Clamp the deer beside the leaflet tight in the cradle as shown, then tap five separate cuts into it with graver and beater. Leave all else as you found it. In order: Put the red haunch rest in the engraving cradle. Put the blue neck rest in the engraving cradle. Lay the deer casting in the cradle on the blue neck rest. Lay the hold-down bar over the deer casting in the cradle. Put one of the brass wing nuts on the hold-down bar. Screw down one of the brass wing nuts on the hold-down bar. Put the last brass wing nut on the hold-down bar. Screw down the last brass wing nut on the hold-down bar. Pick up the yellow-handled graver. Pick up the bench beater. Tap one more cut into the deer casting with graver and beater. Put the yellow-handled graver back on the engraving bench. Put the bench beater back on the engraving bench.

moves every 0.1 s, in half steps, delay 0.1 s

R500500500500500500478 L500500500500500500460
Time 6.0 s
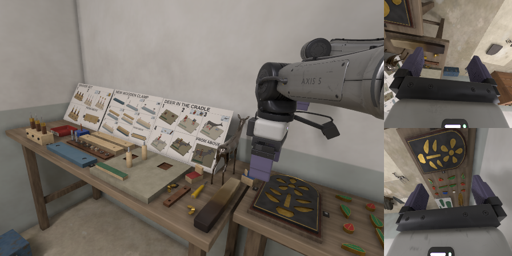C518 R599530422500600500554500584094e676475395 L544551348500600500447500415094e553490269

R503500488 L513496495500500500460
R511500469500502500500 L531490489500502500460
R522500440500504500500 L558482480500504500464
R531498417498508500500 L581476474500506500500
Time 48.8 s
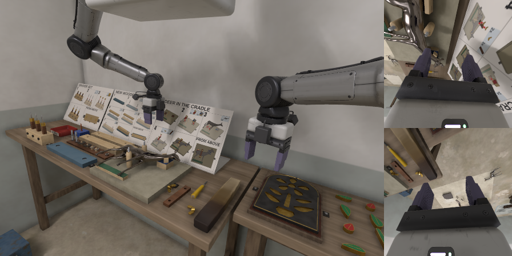C518 R551558368500600500572500431070e580488296 L464570468500600500542500591054e389490478

L543544394500432500500
L543546394500424500500
L541546396500418500500
L541546398500416500500
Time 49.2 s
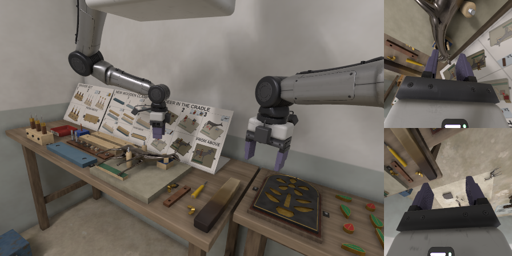C518 R551558368500600500572500431070e580488296 L472579448500600500495500600039e396507462

L543546396500418500500
L543548396500424498500
L541548396500430498500
L541550398500440500500e543538396
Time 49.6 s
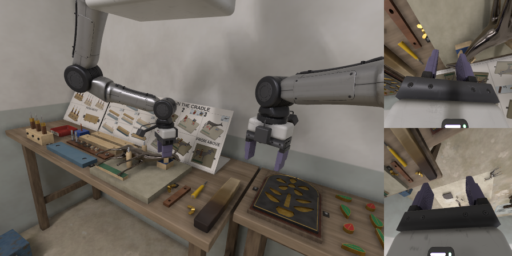C518 R551558368500600500572500431070e580488296 L481589427500600500443500582039e403519438

L541550400500452500500e548530405
L540546404500464500500e550522411
L536542409500472500500e547516421
L528534431500482500500
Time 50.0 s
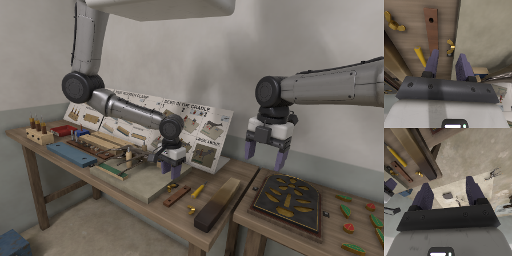C518 R551558368500600500572500431070e580488296 L489599406500600500422500562039e413524419

L519522454500490498500
L509512477500494500500
L503506488
hold
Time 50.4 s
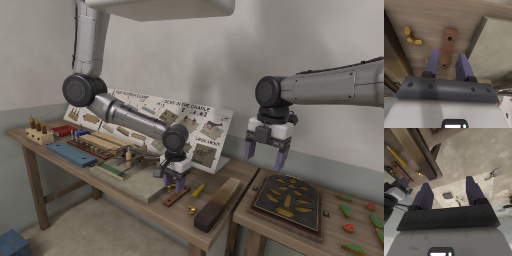C518 R551558368500600500572500431070e580488296 L492602399500600500418500558039e417525413

L502500500
hold
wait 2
L507512513
L514524524
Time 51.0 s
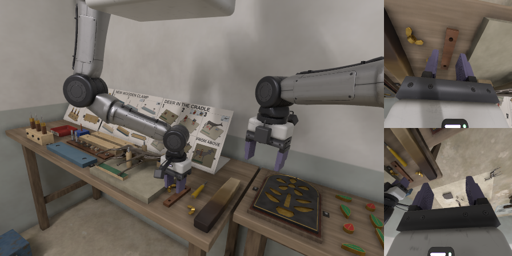C518 R551558368500600500572500431070e580488296 L492603399500600500419500558039e418525414

L515538526
L510544517
L505542509
L502534504
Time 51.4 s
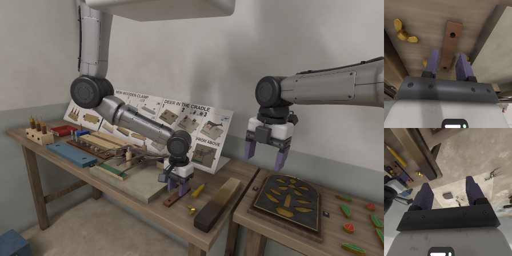C518 R551558368500600500572500431070e580488296 L494611404500600500418500558039e424526415

L500520500
hold
hold
L500500500500502500461
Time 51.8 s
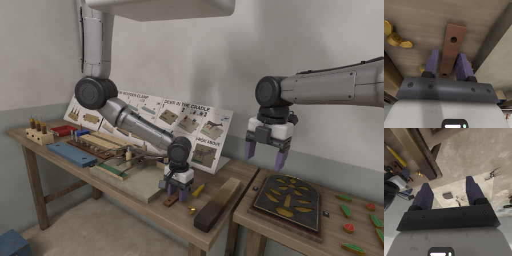C518 R551558368500600500572500431070e580488296 L495614404500600500419500558039e425526415

hold
hold
hold
hold
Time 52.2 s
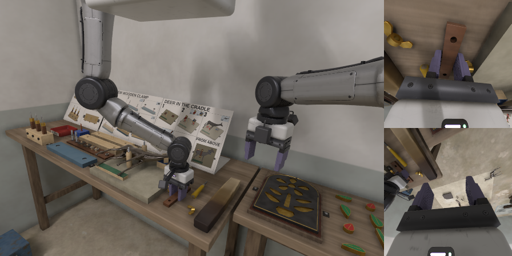C518 R551558368500600500572500431070e580488296 L495614404500600500419500559026e425526415

hold
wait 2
L500478500
L498456502
L487442511500498500500e460494514
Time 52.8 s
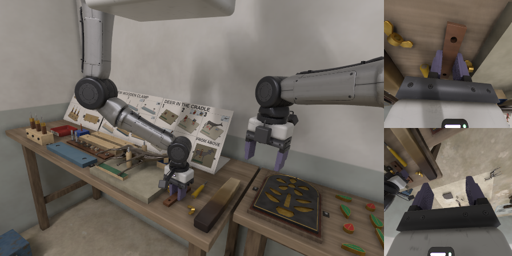C518 R551558368500600500572500431070e580488296 L495610404500600500419500559025e423526415

L473438523e447490523
L451434545502498500500e428484535
L431436563502498500500
L419440576500496500500
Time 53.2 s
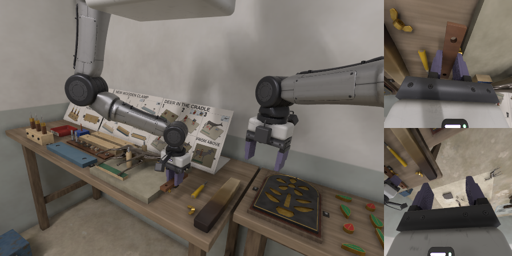C518 R551558368500600500572500431070e580488296 L488598411500600500418500558025e409523422

L417446580500496500500
L415452579500496500500
L415454579500496502500e417450560
L417456578e423446562
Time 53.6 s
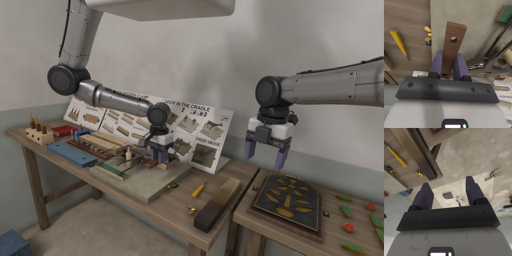C518 R551558368500600500572500431070e580488296 L470587427501600500417501555025e390514433

L426460575
L444472556500498500500
L464482536
L482492516
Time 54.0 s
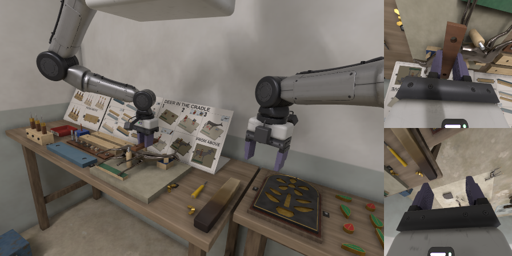C518 R551558368500600500572501431070e580488296 L457580440500600500416500554025e379505442

L491496509
hold
hold
hold
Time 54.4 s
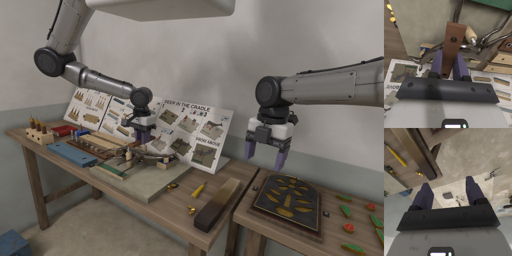C518 R551558368500600500572500431070e580488296 L455579442500600500416500554025e378504443

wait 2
L488502515
L475506531
L463510546
L461514548498500500500
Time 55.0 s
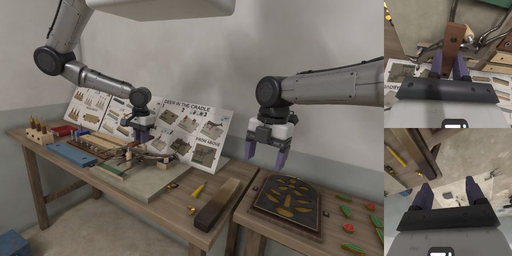C518 R551558368500600500572500431070e580488296 L451580446500600500416500554025e376501446

L470516537
L481516524500498500500
L491518509
L498522504
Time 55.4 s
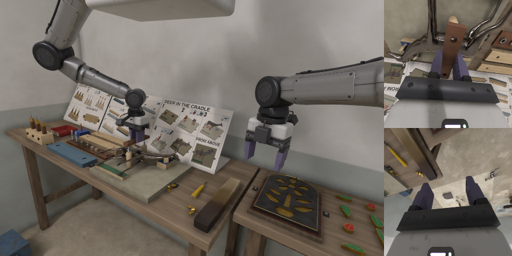C518 R551558368500600500572500431070e580488296 L446583453500600499415500553025e374498448

L500524500
L500526500
L500528500
L500526500
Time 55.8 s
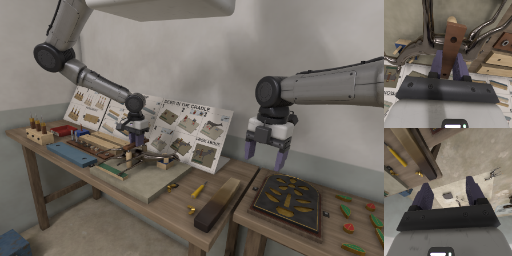C518 R551558368500600500572500431070e580488296 L446589454500600499415500553025e376501447

L500516498
hold
hold
hold
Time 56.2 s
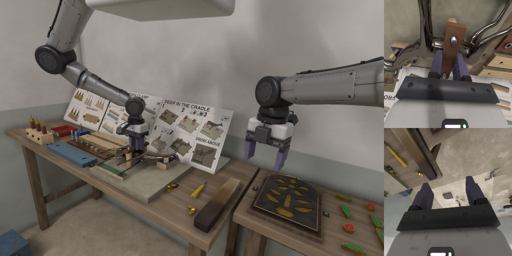C518 R551558368500600500572500431070e580488296 L446591454500600499415500553025e377501446

L500502498500500500512
hold
hold
L500502500
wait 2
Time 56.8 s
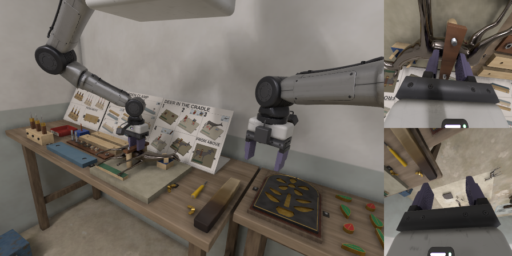C518 R551558368500600500572500431070e580488296 L446591453500600499415500553037e377501446

L500488500
L500466500
L500454498500502500517
L502458496500504500500
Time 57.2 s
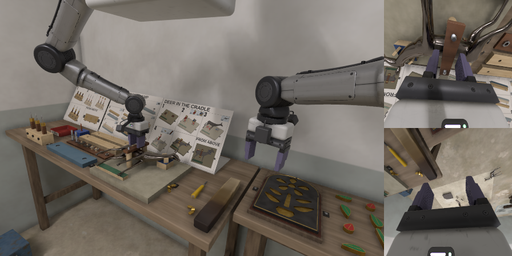C518 R551558368500600500572500431070e580488296 L446585453500600500416500554037e375499447

L510474481500510500500
L520490460500518500500
L535504433500528500500e524526484
L552514413500538500500e539542476
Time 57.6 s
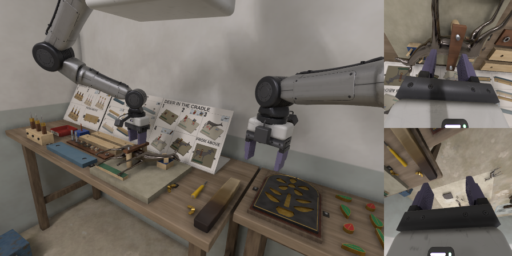C518 R551558368500600500572500431070e580488296 L450582445500600500423500564054e376501446

L563520402500544500500e552552467
L567524399500548500500e560554464
L569526401500548500500
L570526405500546500500
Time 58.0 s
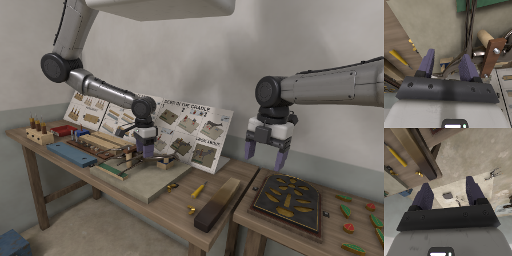C518 R551558368500600500572500431070e580488296 L463587425500600500448500586054e388512439

L574528407500544500500
L576528408500540500500
L580530410500532500500
L582530412498526500500e591536457
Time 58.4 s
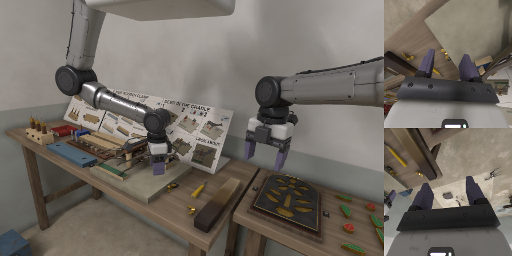C518 R551558368500600500572500431070e580488296 L481594403499600500477500597054e406521429

L579528416498522498500e591530457
L579528422500518498500e589522453
L568524433500512500500
L549516451500506500500
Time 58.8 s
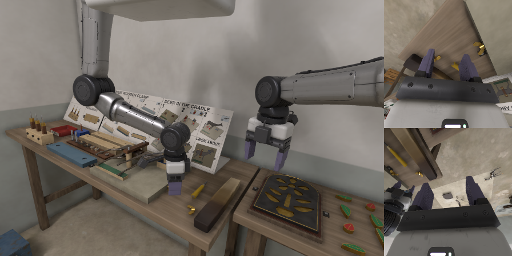C518 R551558368500600500572500431070e580488296 L495600389500600500488500599054e424526420

L527510473500504500500
L511506487
L505502494
hold
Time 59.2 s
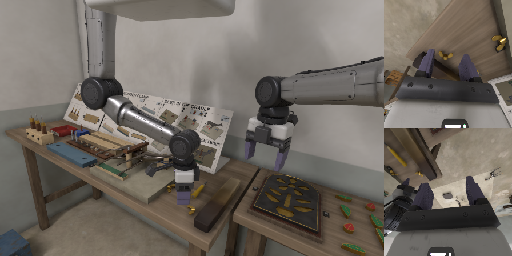C518 R551558368500600500572500431070e580488296 L499601385500600500490500599054e429527416

hold
L500500500
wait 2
L508518501
L514536501500498500500
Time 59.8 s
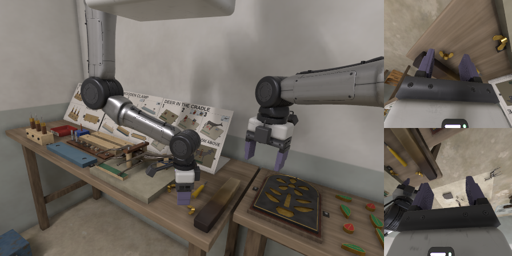C518 R551558368500600500572500431070e580488296 L500602385500600500490500599054e430527416

L516548502
L512548501
L506544501
L502536500
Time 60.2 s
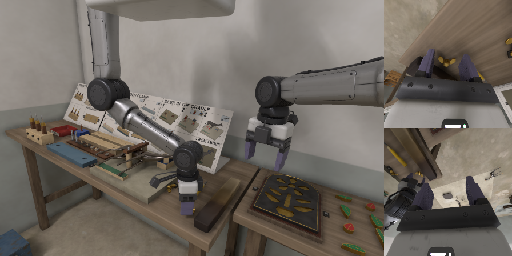C518 R551558368500600500572500431070e580488296 L502612385500600500489500599054e436527414

L500520500
L500506500
hold
L500500500500500500460
L500500500500500500460
L500500500500500500460
hold
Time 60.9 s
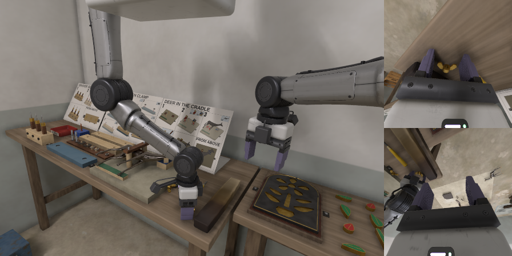C518 R551558368500600500572500431070e580488296 L502615385500600500489500599054e438527413

hold
L500500500500500500460
L500500500500500500490
L500500500500500500490
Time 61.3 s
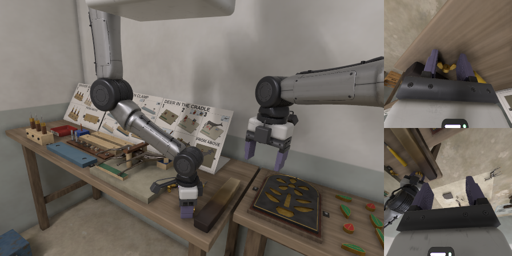C518 R551558368500600500572500431070e580488296 L502615385500600500489500599040e438527413

L500500500500500500490
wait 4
L500480500
L498460502500496500500
L491454509498482504500e471500509
L482456522497464508500e467500507
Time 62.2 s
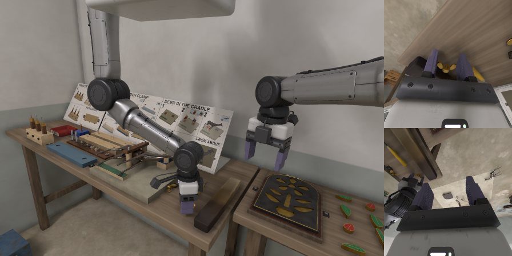C518 R551558368500600500572500431070e580488296 L501608386499600500484500599040e434527414

L467454543495444513500e451498505
L451454561492430517500
L442458572488422519500
L442464574486420521500
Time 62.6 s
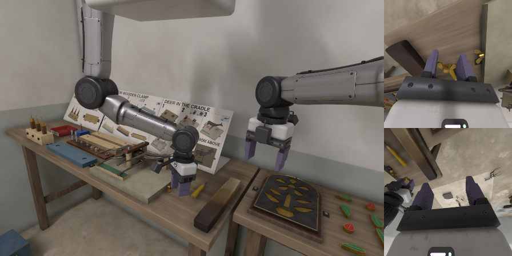C518 R551558368500600500572500431070e580488296 L493599397491599491441502581040e422526415

L444468570480420518500
L449472565476422516500
L453476559472424513500
L458478556471426511500e456488497
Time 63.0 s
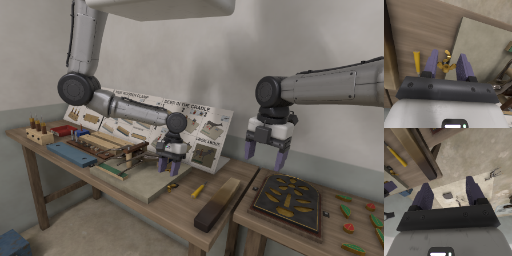C518 R551558368500600500572500431070e580488296 L482592411490594468407502536040e410523414

L462478552467430507500
L464478552466432502500
L466478551464434496500
L468480551465436492500
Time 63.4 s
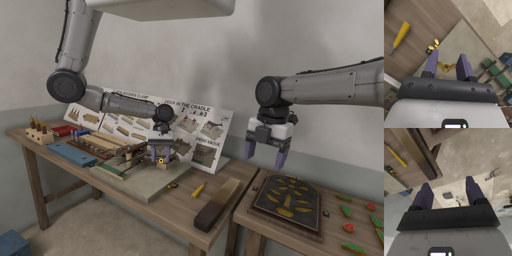C518 R551558368500600500572500431070e580488296 L475588422511583445401503485040e402520413

L470480551463438490500
L472480551463440486500
L474480552464442480500
L472480551464446476500
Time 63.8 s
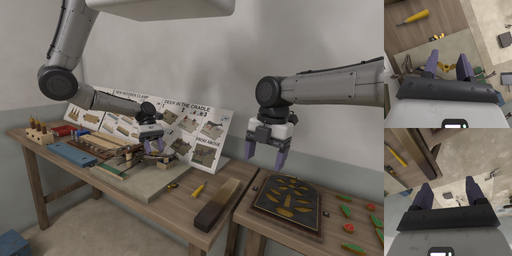C518 R551558368500600500572500431070e580488296 L469583433544564437417502444040e397518410

L474480556467448470500
L474480560469450467500
L469478561470452463500
L467476565472456461500
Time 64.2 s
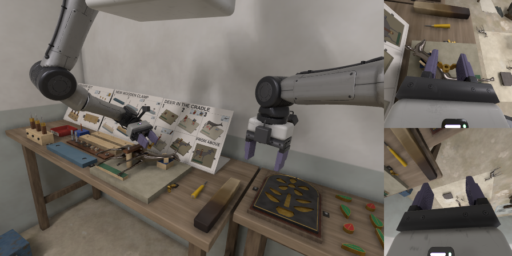C518 R551558368500600500572500431070e580488296 L463579445578536448444502417040e397518408

L464476573476460459500
L462478572480466460500
L468484559485476468500
L478490540492486481500
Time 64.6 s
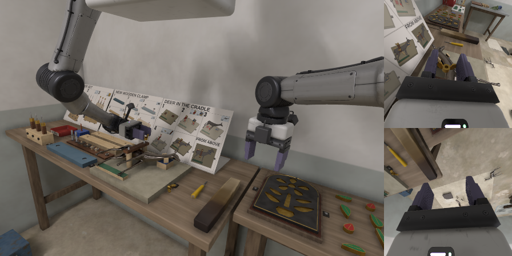C518 R551558368500600500572500431070e580488296 L455575459594505466466501406040e400520413

L490494521497492490500
L495496510
L500500502498500498500
L500500502
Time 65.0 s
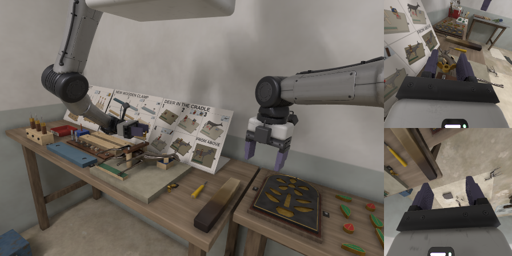C518 R551558368500600500572500431070e580488296 L453574462595500470470501405040e401520415

hold
hold
hold
L500512500
L500524500500498500500
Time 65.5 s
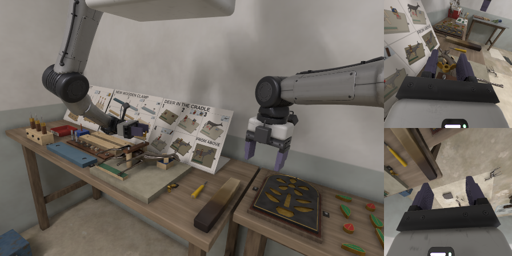C518 R551558368500600500572500431070e580488296 L453575462595500469470501405040e401521416

L500526500
L500520500
L500516500
L500514502
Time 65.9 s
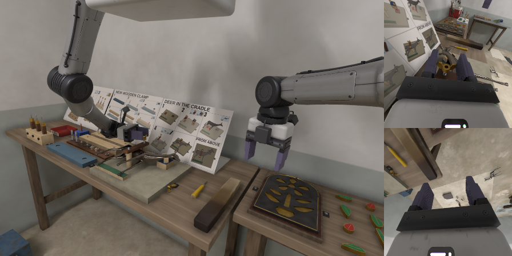C518 R551558368500600500572500431070e580488296 L453579462595500470470501405040e404521419

L500510500
L500504500
hold
hold
